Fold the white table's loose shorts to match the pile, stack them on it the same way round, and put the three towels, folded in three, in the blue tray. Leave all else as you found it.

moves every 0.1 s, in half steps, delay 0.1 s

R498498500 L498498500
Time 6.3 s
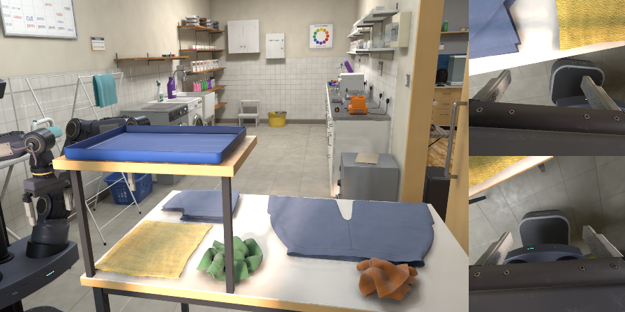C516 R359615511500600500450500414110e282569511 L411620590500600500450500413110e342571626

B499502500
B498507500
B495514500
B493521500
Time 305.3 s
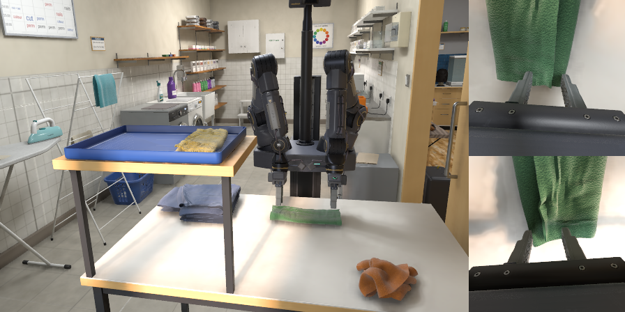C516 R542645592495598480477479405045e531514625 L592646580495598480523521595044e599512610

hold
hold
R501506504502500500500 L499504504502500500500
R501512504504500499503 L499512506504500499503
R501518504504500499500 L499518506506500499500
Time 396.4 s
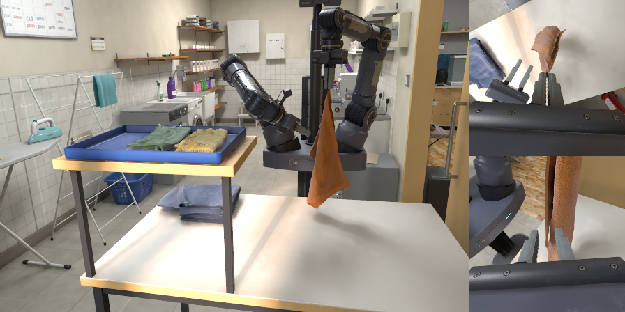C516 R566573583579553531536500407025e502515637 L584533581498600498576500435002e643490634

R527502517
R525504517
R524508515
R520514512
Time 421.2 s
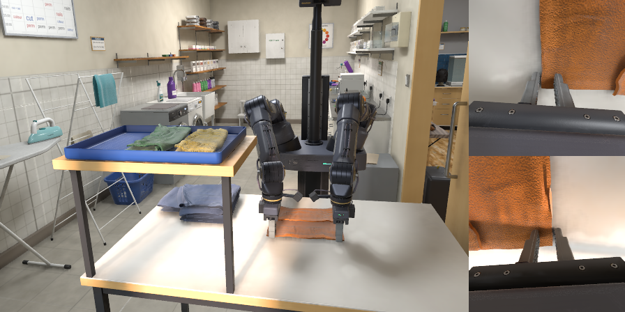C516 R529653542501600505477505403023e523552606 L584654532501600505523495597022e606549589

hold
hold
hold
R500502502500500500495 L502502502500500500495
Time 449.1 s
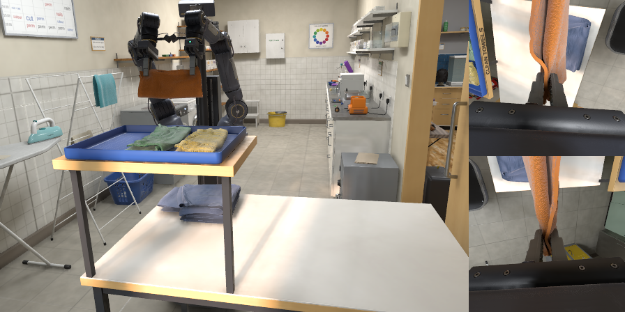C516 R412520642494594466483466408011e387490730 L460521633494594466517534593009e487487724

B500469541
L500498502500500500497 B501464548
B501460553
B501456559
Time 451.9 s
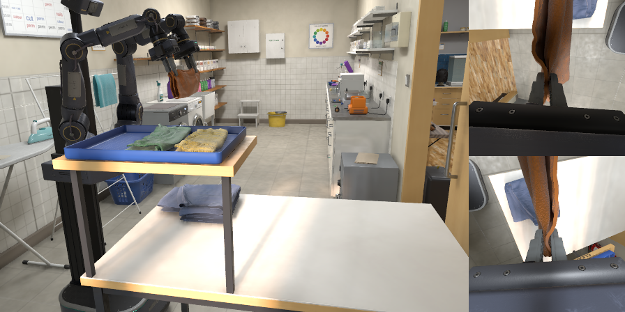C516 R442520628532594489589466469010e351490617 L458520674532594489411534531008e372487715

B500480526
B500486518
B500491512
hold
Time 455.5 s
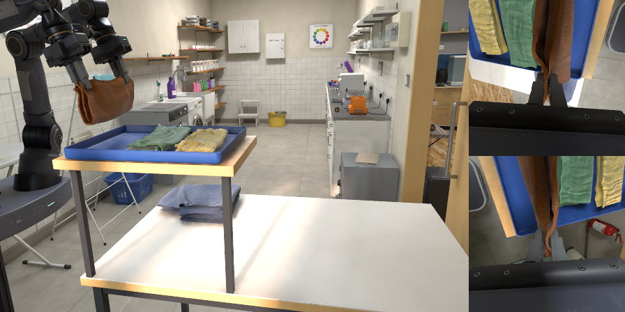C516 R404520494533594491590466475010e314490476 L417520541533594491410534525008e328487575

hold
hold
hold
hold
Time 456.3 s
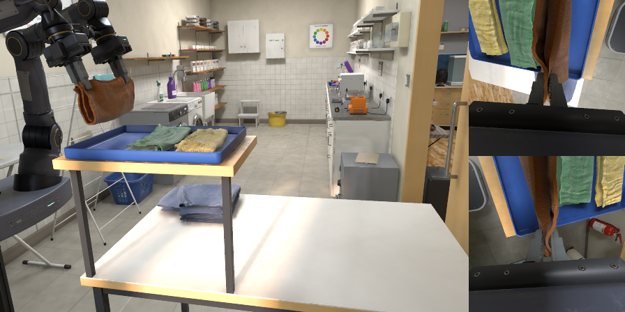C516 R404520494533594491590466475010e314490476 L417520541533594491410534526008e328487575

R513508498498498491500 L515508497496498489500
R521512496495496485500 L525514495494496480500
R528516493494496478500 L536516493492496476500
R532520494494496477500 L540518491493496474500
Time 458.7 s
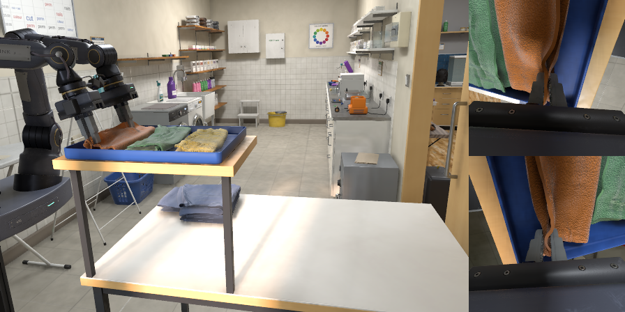C516 R405556493526597494594474477010e315491473 L416556541526596494406527523008e328488573

R495500503499500504500
R496498501500500502500 L498500502500500502500
hold
hold
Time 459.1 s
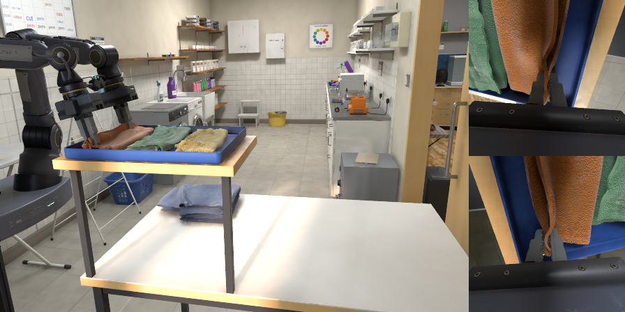C516 R404556494524597494594476477010e316491473 L416556541524597494406524523008e329488572

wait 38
R498504502501500504490 L498502502501500504500
R498508502503500507510 L496506501503500507507
R498506502503500507506 L496506501502500509500
R496504501501500506513 L496504501501500506513
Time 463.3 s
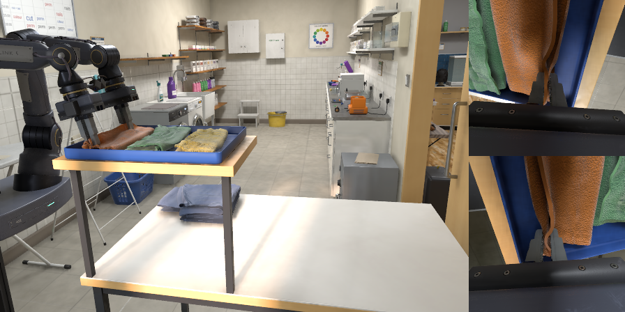C516 R404557494522598495595478477009e317492473 L416557541522598495405522523008e330488571

R494502501 L495502503
R493500503500500502508 L493502503500500502514
R491498502 L489498504
R489498504500500500515 L487498504500500500506
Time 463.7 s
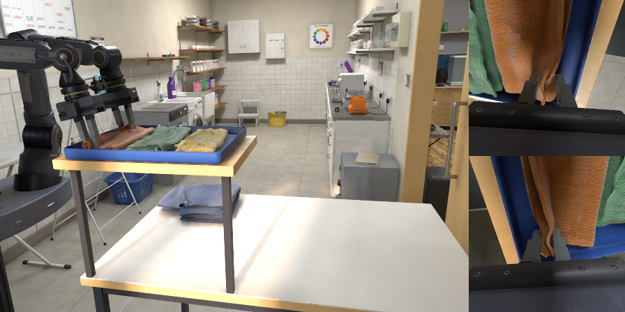C516 R404558494519598496595481477019e318492473 L415558541519598495405519523027e331488571

R487498504 L487498504
R487498506500500500504 L487498504500500500505
R489490504 L489490504
R491480502500500500504 L491480502500500500504
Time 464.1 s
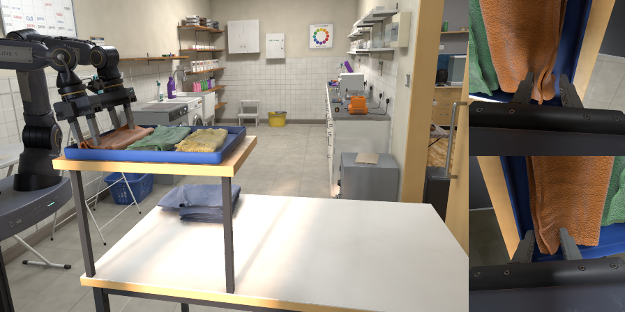C516 R402557494519598496595481477038e316492473 L413557542519598495405519523038e329488573

R491470502 L493470503500500498500
R491464504498500498503 L493464503
R493462505499500496500 L493462503498500498500
R493462503499500496500 L493464503499500496503e489498506
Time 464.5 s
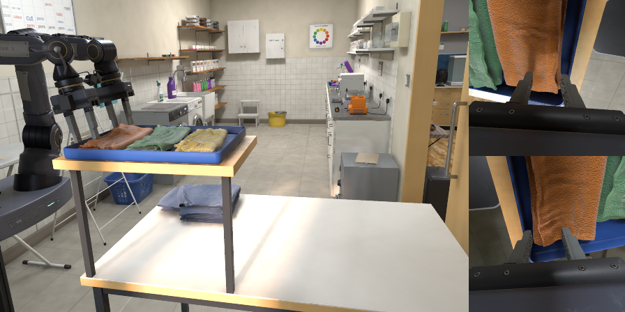C516 R400552495519598495595480477045e314491473 L412552542519598495405520523042e328487575

R496462501499500496500 L496464501499500494500e487498504
R498462500499500494500 L496462499499500494500e489498506
R500464500497500493500 L500462502499500494500e492498509
R500464500497500493500 L502462500497500493500e495498507
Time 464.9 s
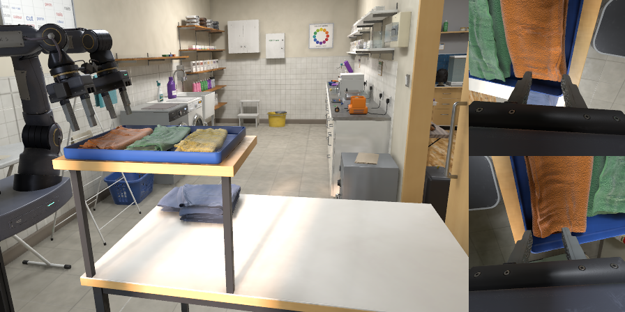C516 R400544495523597495594476477045e312490473 L411544542523597495406524523045e325486577

R502462500497500493500 L502464500497500493500
R502464500499500494500 L502464500499500494500
R502468500499500494500 L500468500499500494500
R500474500499500494500 L500476500499500494500
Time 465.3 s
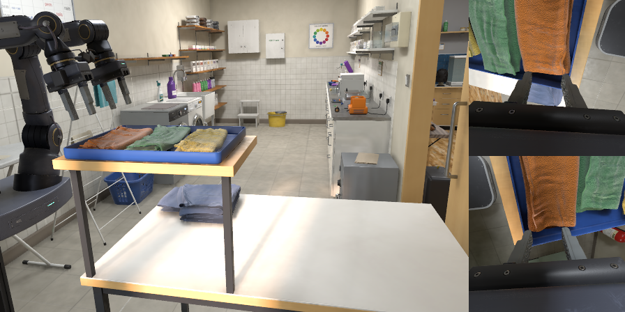C516 R400537495528596493593472477045e311490473 L412537542528596493407528522045e324486578

R500484502 L500486502
hold
hold
R498500500
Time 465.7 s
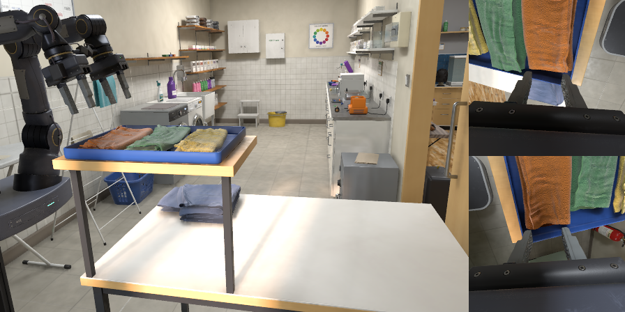C516 R401533495530595493592469477045e310490473 L412533542530595493408531522045e324486579

R494498499500500500509 L495498503500500500509
R480492496 L486492512500500502500
R465484491500502502521 L476484522500502502521
R452478487501502504500 L468478531501502504500
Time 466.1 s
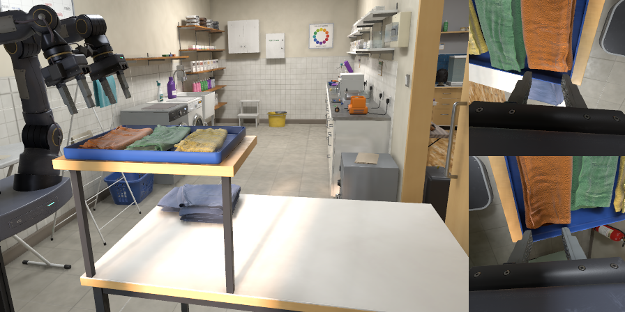C516 R399533494530595493592469477045e309489473 L411533543530595493407530522045e323486580

R446474486501502506533 L465476536501502504532
R442474483501502506500 L462474538501502504500e482498539
R442474483501502504520 L460474539501502506540
R440474483501502504500 L460472537501502506540
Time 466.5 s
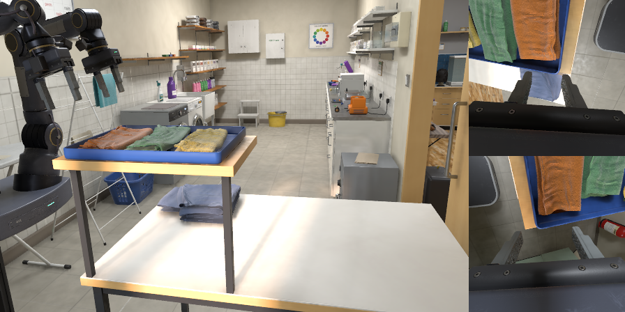C516 R389528491526596493593473476078e301489471 L404528550527596493407528524045e320485589

R440474483501502506512 L462474538503502505540
R442474483501502506500 L462476538503502505532
R444474483501502504508 L462476538501502504526
R450478486501502504500 L467478534501500504500
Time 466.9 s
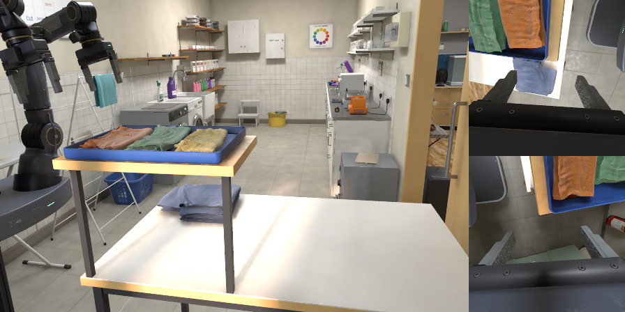C516 R377523486523597494594476474102e292489469 L396523557523597494406524526098e317485600

R457482490501502504500 L472482527501500504500e497504528
R475488493 L483490515
hold
R498500500
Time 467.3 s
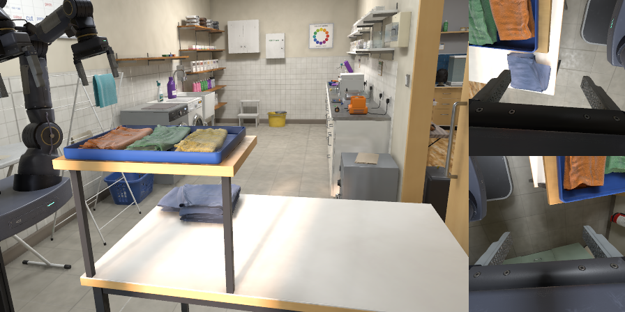C516 R368519484521598494594479473110e286490468 L391519563521598494406521526110e317486607

hold
hold
L498498502
L498496502
hold
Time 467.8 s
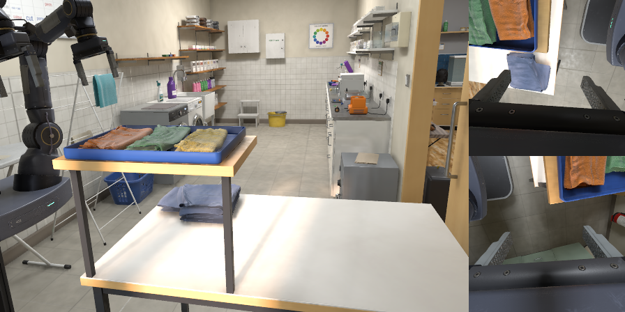C516 R368519484520598494594479473110e286490468 L391519563520598494406521526110e317486607

L498498502
hold
hold
hold
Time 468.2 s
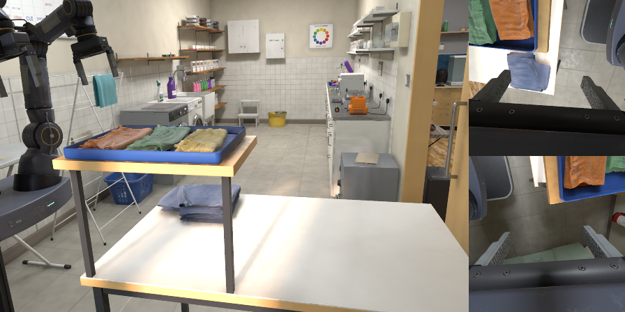C516 R368519484520598494594479473110e286490468 L391519563520598494406521526110e317486607

hold
hold
hold
hold
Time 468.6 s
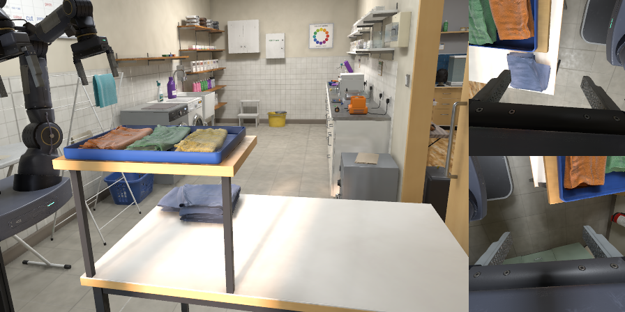C516 R368519484520598494594479473110e286490469 L391519563520598494406521526110e317486607

done
